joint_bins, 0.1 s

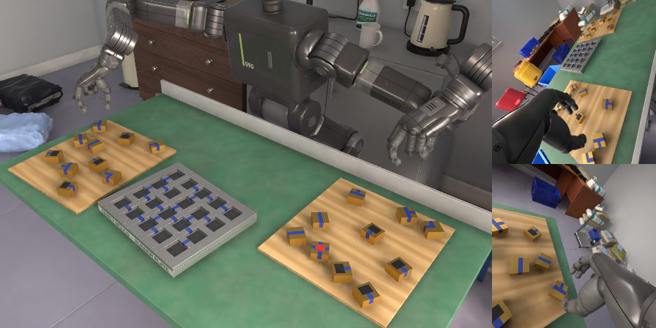R joints 114 55 -102 116 61 -92 99, 516 -280 88, 0 0 -100, 78 -63 0, 48, tips 15 16 124, 24 79 125, 6 78 125, -10 41 66, -22 39 60. L joints -28 66 86 96 103 -111 -39, 254 572 180, 0 -1 -100, -84 55 -1, 49, tips 15 -15 124, 24 -79 125, 6 -78 125, -10 -40 66, -21 -39 59. Torso joints 183. Base. Camera 1071 874 704, -59 -57 -57, -69 72 0

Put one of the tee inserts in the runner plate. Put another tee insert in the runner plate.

126 128 127 128 125 130 129 128 128 128 128 128 128 128 128 128 128 128 128 128 128 128 128 113 124 122 124 132 140 107 129 128 128 128 128 128 128 128 128 128 128 128 128 128 128 128 128 128 128 128
